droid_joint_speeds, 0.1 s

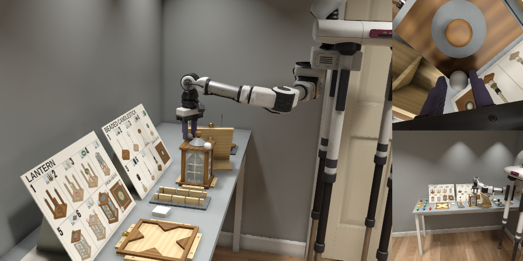R joints -78 89 82 80 92 99 -151, 707 366 180, -1 0 -100, 52 85 -1, 36. Torso joints 674. Base. Camera 332 1921 672, 21 -94 -28, -97 -23 3

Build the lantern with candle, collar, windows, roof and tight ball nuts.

[-0.02, 0.02, 0.03, 0.04, -0.01, -0.04, 1.30, 0.81, 0.000, 0.000, 0.000, 0.00]
